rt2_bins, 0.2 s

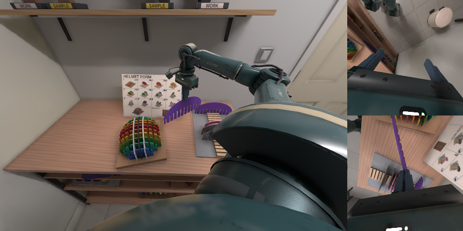R 418 -469 259, 0 0 -100, 99 -15 -1, 3. L 271 330 458, 1 0 -100, 0 100 0, 110. Base. Head -45 41. Camera 89 -60 587, 54 -54 -65, -71 -71 0

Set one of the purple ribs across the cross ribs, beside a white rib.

0 137 145 128 127 129 156 255 128 128 128 128 128 128 0 128 128 128 128 128
